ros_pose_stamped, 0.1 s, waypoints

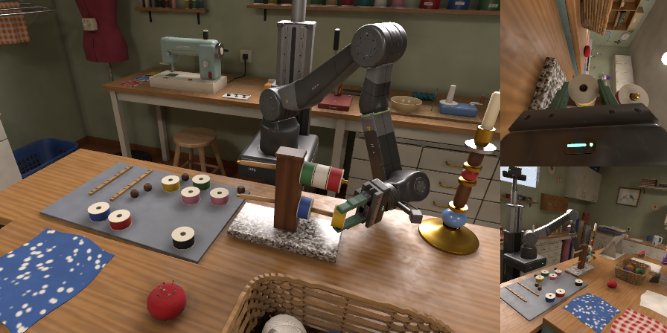R 546 263 89, 72 -69 -10, 17 3 98, 53. Base. Camera 1212 255 570, -84 -27 -48, -31 95 0
pose: {position: {x: 0.5463, y: 0.2625, z: 0.0887}, orientation: {x: 0.661, y: 0.339, z: 0.217, w: 0.634}}
gripper: {position: 0.0525}
base: {forward: 0.0000, left: 0.0000, turn_left: 0.000}

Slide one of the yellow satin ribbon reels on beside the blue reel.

pose: {position: {x: 0.5427, y: 0.2202, z: 0.0908}, orientation: {x: 0.660, y: 0.341, z: 0.219, w: 0.633}}
gripper: {position: 0.0425}
base: {forward: 0.0000, left: 0.0001, turn_left: 0.001}
